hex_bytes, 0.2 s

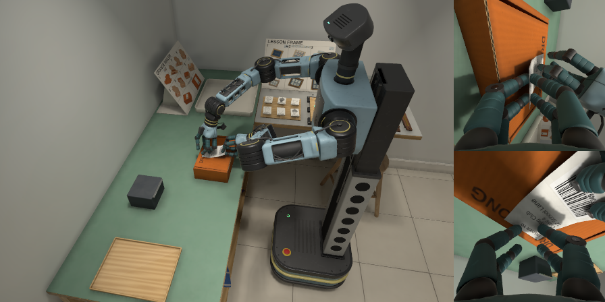R -134 935 1010, -28 94 -19, 58 0 -82, 23, tips 18 -19 131, 19 20 131, -19 20 131, -19 -20 131. L -35 932 1004, -82 54 17, -53 -84 11, 0, tips 19 7 130, 19 -5 130, -19 -4 131, -19 7 130. Base. Camera 1027, -2 68 73, 100 3 0

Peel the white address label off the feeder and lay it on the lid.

800800800800800800C4E7FD7F28068008008008008008008008008008028327DD800800800FFF8028438238007A78378007AB82D800856835800800800
